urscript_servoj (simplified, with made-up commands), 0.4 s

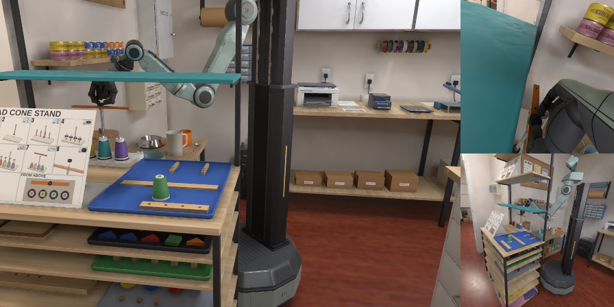R joints 10 23 108 -19 -96 47, 676 -153 1078, 23 13 -96, 49 -87 0, 9, tips 21 36 128, 24 75 130, 8 53 78, -14 50 70. Torso joints 741. Base. Camera 1096 1294 1327, -57 -76 -31, -80 60 0
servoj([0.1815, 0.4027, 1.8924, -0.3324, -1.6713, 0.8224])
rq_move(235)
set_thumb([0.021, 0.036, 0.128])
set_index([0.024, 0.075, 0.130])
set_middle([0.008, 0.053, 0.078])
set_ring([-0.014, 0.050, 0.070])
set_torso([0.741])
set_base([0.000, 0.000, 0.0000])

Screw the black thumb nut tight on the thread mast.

servoj([0.1639, 0.4116, 1.8793, -0.3774, -1.6897, 0.8715])
rq_move(228)
set_thumb([0.021, 0.034, 0.128])
set_index([0.023, 0.078, 0.131])
set_middle([0.008, 0.053, 0.079])
set_ring([-0.014, 0.050, 0.071])
set_base([0.000, 0.000, 0.0006])
